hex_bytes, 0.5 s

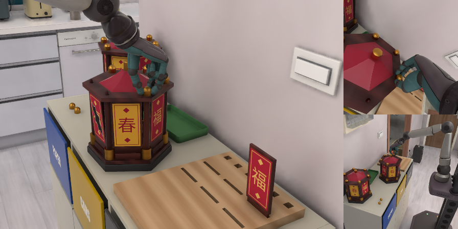R -54 331 858, -1 100 0, 82 0 57, 12, tips 16 32 124, 24 58 125, 6 60 125, -10 40 58, -21 40 52. Base. Camera 1450, 1 42 91, 100 -2 0

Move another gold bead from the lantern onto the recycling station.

83B8047E6800800800FFE7FC7D781C80080D80E80880C8087F48097F67FC80C7F98007FF7FD
